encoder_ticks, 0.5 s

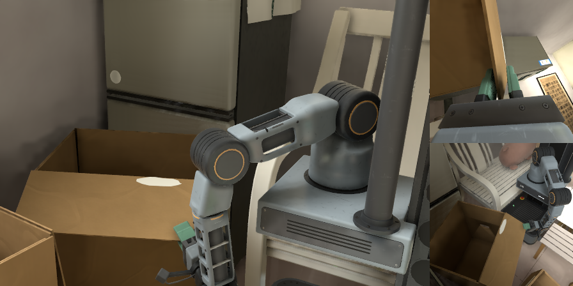R joints -52 96 93 86 -113 84, 390 143 542, 80 -46 38, -19 42 89, 22. Torso joints 310. Camera -185 1128 1211, 42 -84 -35, -89 -46 3
1457,3136,3109,3021,757,3004,22,310

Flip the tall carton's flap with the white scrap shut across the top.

1408,2988,3247,3071,886,3076,6,310
